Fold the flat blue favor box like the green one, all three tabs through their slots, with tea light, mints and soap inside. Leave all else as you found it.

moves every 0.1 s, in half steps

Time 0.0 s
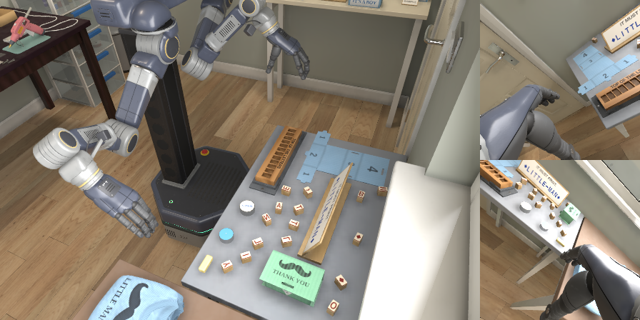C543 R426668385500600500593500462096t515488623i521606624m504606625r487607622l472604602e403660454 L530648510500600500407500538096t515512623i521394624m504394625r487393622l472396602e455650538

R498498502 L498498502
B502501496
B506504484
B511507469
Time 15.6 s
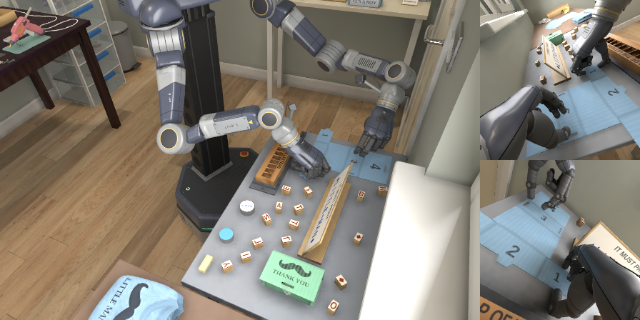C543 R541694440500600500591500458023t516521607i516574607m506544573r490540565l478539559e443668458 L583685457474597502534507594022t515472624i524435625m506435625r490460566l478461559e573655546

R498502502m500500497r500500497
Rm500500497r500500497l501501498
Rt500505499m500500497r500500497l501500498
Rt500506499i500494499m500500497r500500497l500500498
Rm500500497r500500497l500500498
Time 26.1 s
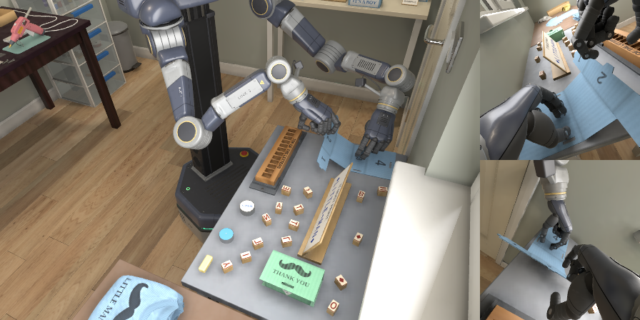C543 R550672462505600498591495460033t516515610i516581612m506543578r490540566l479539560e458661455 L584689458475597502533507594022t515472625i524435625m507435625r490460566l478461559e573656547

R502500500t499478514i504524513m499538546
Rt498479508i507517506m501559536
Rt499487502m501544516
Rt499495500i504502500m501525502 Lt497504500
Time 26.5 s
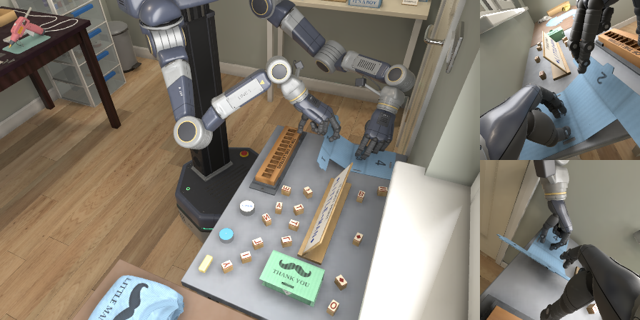C543 R550672462505600498591495460091t516491624i522605625m506590626r490540566l479539560e458660455 L584688458475597502533507594022t515471625i524435625m506435625r490460566l478461559e573656547

Rt499498499m500511499
hold
Rm500503500
Rt500503501i500498500m500498500 Lt497505500i500499500m500498500
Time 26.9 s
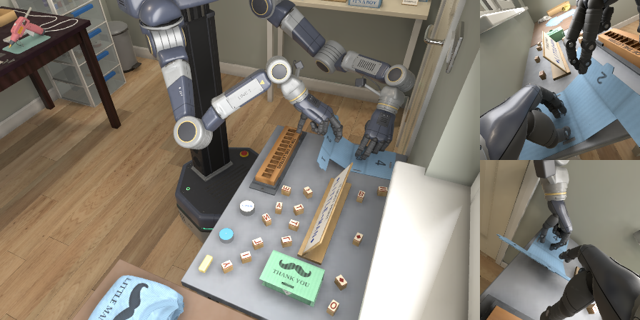C543 R550672462505600498591495460096t515488623i524604625m506606625r490540566l479539560e458660455 L584689458475597502533507594022t515472625i524435625m506435625r490460566l478461559e573656547

R495498509495500490500t500515501i500490500m500488500e482512504 L494504505t497507500i500497500m500497500
R488496519487500475500t500517501i500489500m500488500e457534516 L490482505
R481494528482500464500t500513500i500492499m500488500e437554537 L485460508498500502500t498507500
R478492536481500456500t500513500i500490499m500488500e428568560 L477448512499500506500t501500500
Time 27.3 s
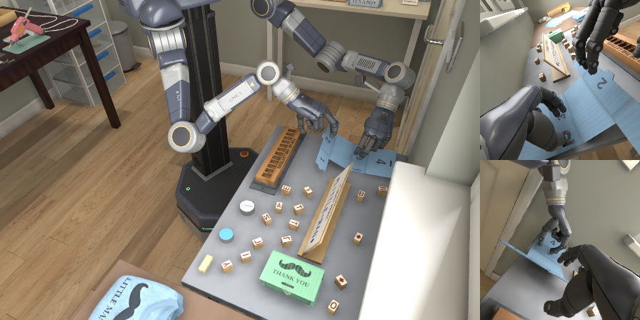C543 R549671464521597490589476461073t515505624i524592625m506594625r490540566l479539560e450667459 L583685459474597502533507594031t513478625i524432625m506432625r490460566l478461559e573656548

R480492536482500458500t500514500i500488500m500488500 L466464518501500514500t502497500
R483494528484500465500t500515500i500488500m500488500 L454488523504502524500
R490498517490500479500t500511500i500488500m500488500 L462514520504502522500e493516511
Rt500503500i500489500m500488500 L477532510503502512500t501499500
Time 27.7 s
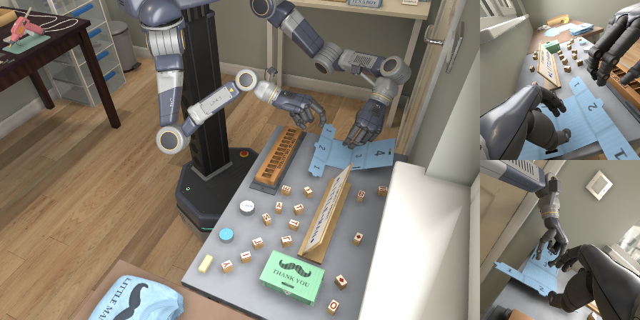C543 R546669470546587480579450465041t515521624i524577625m506578625r490540566l479539560e437680474 L574681463461592504533509594029t514476625i524432625m506432625r490460566l478461559e572659550

R504514500t500501500i500495500m500495500 L488534505
R510532495t500502500i500496500m500496500 L494530503
R514542495t500503500i500499500m500499500l500500499 L498526502
R514542495t500499500l501500500 L498524502
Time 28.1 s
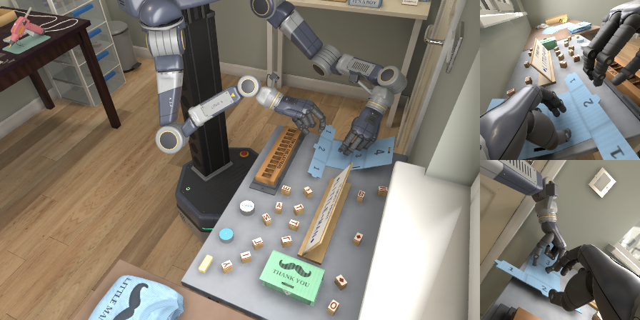C543 R548675469546587480579450465032t515523624i524570625m506571625r490540566l478539559e435681477 L573688464460591505533509594028t515475625i524432625m506432625r490460566l478461559e570661551

R508528497t500502500i500499500m500499500 L498516502
Rt500501500 L496516502
Rt500503500 L494516501500500500500t498501500
Rt500501500
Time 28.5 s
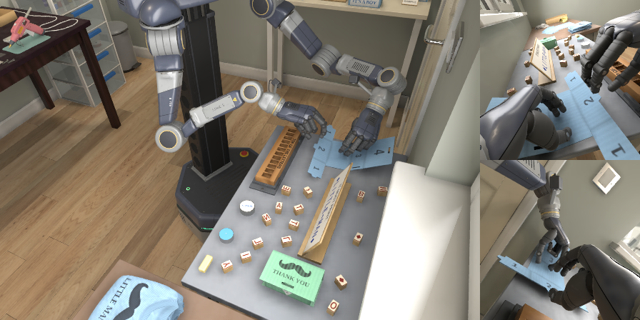C543 R549679469546587480579450465030t515525624i524569625m506570625r490540566l479539560e435682479 L573689464460592505533510594027t517474624i524432625m506432625r490460566l478461559e570661551

R500500500t500499500 Lt497501500
R507504513500498500500t500499500
R520506534 Lt498500500i500501500
R530510555500498500500e534502501 Lt499495499i499503499m500502499r500499499l501500499
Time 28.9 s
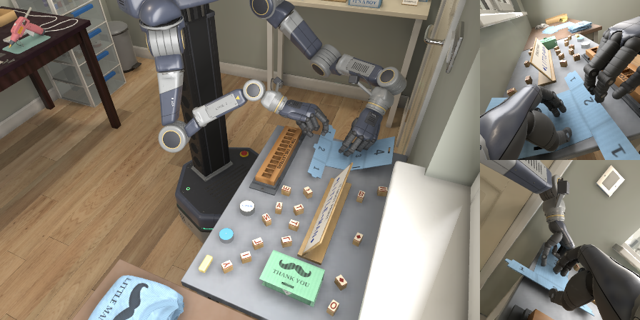C543 R552680474546587480580450466030t515524624i524569625m506570625r490540566l479539560e437682479 L573689464460592505533510594028t517475624i524432625m506432625r490460566l478461559e570661551

R539512570500496500500e542500500 Lt499492499i499504499m500504499r500500497l501500497
R539512570500496500500e546498499 Lt499492499
R536514561500496500500e542496500 Li500502500r500500497l501500497
R531520543e530498501 Lt498498500m500501501r500500497
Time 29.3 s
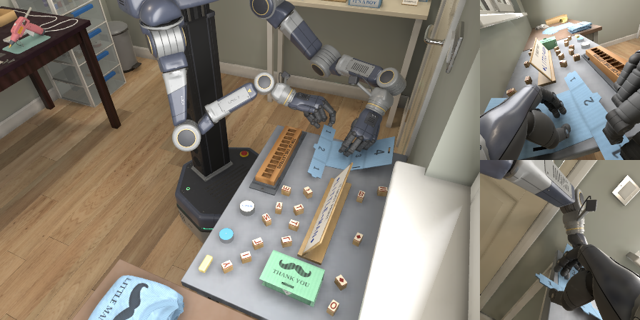C543 R561683489546587481581450468030t515524624i524569625m506570625r490540566l479539560e447682479 L573689463460592504533510594018t518468623i523436624m506435623r490460562l479461556e570662551

R522526522e517500504 Lt498501500i500499500m500500501r500500497l500500498
R517522508e508500501 Li500498500m500499501l500499498
R514508499e510496495 Lt498504501i500497501r499499499l500499499
R514494495500500498500e513492489 Lm500498502l500499501
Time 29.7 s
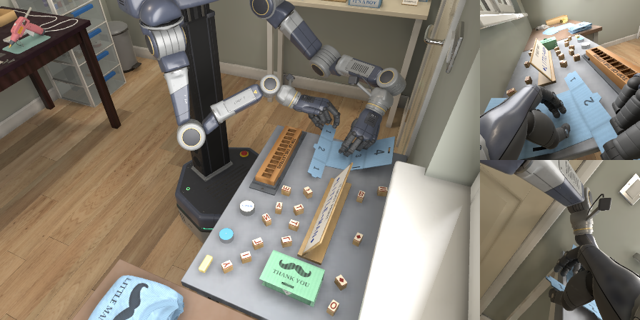C543 R565687490546587481581450468030t515524624i524569625m506570625r490540566l479539560e450681479 L573689463460592504533511594019t517468623i523434625m506435623r490460560l479460554e570662551

R516482496500500496500 Lt498505502r500499502l500500502
R515470492497500488500
R511462489492500479500 Lr500500502l500501502
R506458481489500473500 L496512504t498506501i501499500r500500502l500501502
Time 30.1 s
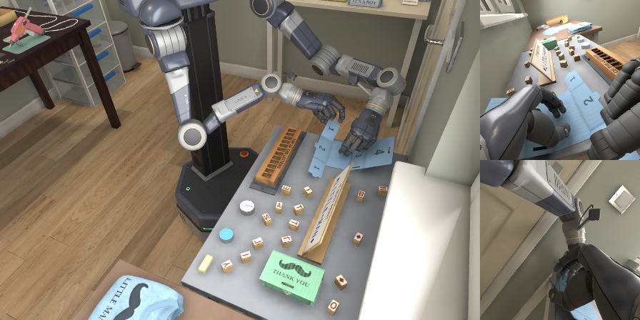C543 R568680488556580478574440471031t515524624i524569625m506570625r490540566l479539560e451681478 L573689463460592504533511594019t517468623i523433625m506435624r490459562l478460556e570662551

R501456472487500469500 Lm500497501
R494462458490500477500 Lr500500502
R485470449e474498485 Ll501500501
R476484446t500501500e472492477
